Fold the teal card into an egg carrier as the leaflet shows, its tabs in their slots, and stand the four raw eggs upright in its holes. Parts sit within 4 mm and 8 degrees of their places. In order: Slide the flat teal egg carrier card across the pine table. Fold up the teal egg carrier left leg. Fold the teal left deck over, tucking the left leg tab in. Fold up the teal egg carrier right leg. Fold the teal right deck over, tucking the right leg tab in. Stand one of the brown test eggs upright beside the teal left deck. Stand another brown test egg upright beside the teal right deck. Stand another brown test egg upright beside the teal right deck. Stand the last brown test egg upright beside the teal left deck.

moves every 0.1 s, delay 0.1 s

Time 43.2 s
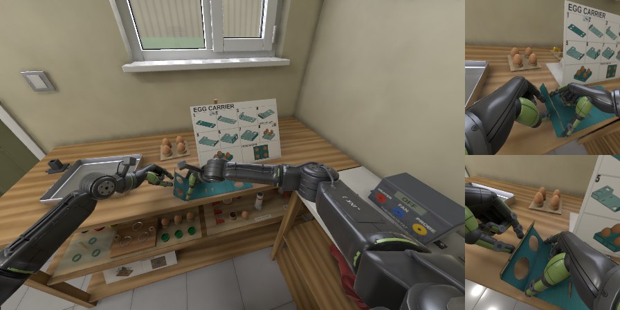C537 R451627361451586488475499597073t517487623i516606624m506543574r490541565l479539559e556580324 L439614357569571517523501403009t515470624i515436625m506456574r490460566l479461560e385595254

hold
Rt495503500
hold
hold
Li500501500
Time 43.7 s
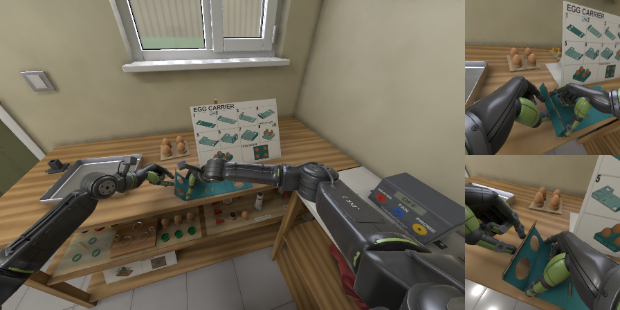C537 R451627361451586487474500597073t516487622i515606623m506543574r490541565l479539559e556580324 L439614357569571517523501403010t515470624i515435625m506456574r490460566l479461560e385595255

hold
Rt495504501i499498500 L497505497
L489512492
R500499499i499497501 L482517487
R499489498t495505500i499496501 L478520485
R492485497i499494502 L479520485
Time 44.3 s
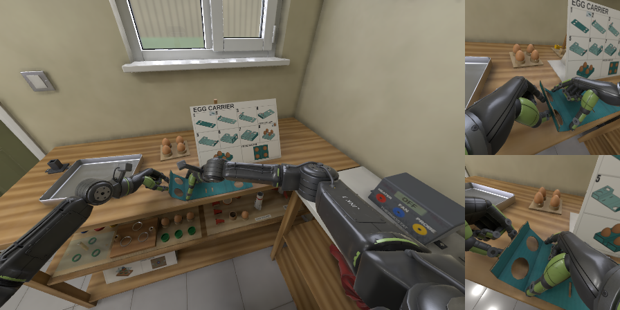C537 R451627361451586487475500597072t515487623i515606623m506543574r490541565l479539559e556580324 L434619354569571516523500403009t515470624i515436626m506456574r490460566l479461560e383596250

R482488494t501500500i500499500 L483517487
R482499494t502497500i501503499 L489512491
R490509497t502497500i501504499e489504499
R498515499t503498500e495505499
R501516499
